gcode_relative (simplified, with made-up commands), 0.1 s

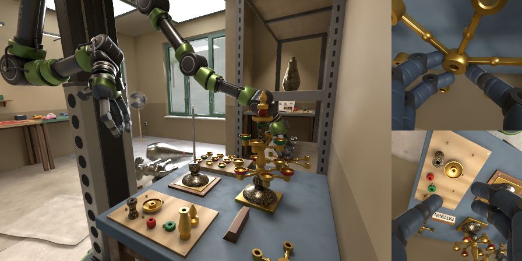R 302 -229 242, 18 11 -98, -49 87 0, 32, tips 0 -25 146, 12 24 146, -12 24 147. L 696 207 87, 39 -26 -88, 28 95 -15, 16, tips 0 18 145, 12 -22 148, -12 -9 144. Base. Camera 748 -556 333, -51 84 -19, 86 51 -3

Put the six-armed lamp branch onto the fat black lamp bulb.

T1 G91 G1 X0.4 Y0.0 Z8.6 A0.0 B0.0 C0.0 S32.1
T2 G91 G1 X-0.9 Y-0.1 Z7.5 A0.0 B0.0 C0.0 S0.8
